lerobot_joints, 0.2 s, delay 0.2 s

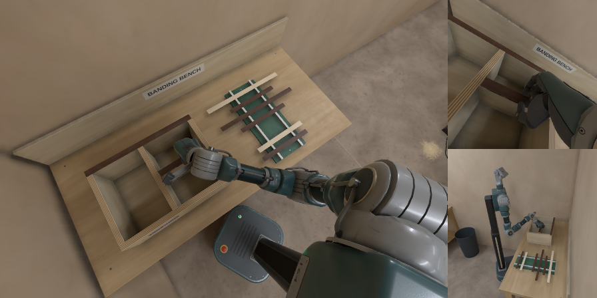R joints -1 13 -15 118 -9 -82 51, 468 -147 946, 7 14 -99, 87 -50 -1, 8, tips 17 31 107, 18 62 108, 6 45 64, -10 43 57, -22 41 51. Torso joints 867. Base. Camera 275 -32 1645, 12 -30 -95, -88 -48 4
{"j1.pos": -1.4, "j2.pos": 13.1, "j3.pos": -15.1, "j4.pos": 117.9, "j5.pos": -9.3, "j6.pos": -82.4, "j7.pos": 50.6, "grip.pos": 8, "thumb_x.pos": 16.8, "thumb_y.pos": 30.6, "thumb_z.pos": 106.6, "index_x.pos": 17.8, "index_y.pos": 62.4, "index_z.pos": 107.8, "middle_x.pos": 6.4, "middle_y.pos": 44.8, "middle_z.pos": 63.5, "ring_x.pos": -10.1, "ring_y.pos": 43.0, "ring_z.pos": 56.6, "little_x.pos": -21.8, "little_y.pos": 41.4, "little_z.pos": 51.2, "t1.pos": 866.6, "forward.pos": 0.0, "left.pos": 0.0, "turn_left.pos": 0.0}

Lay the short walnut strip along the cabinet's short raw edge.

{"j1.pos": -2.0, "j2.pos": 13.3, "j3.pos": -15.1, "j4.pos": 117.5, "j5.pos": -9.4, "j6.pos": -81.4, "j7.pos": 51.0, "grip.pos": 0, "thumb_x.pos": 17.2, "thumb_y.pos": 35.5, "thumb_z.pos": 103.7, "index_x.pos": 18.4, "index_y.pos": 57.3, "index_z.pos": 105.7, "middle_x.pos": 6.4, "middle_y.pos": 44.8, "middle_z.pos": 63.4, "ring_x.pos": -10.2, "ring_y.pos": 43.2, "ring_z.pos": 56.4, "little_x.pos": -21.4, "little_y.pos": 41.4, "little_z.pos": 51.1, "t1.pos": 866.3, "forward.pos": -0.1, "left.pos": -0.1, "turn_left.pos": 0.0}
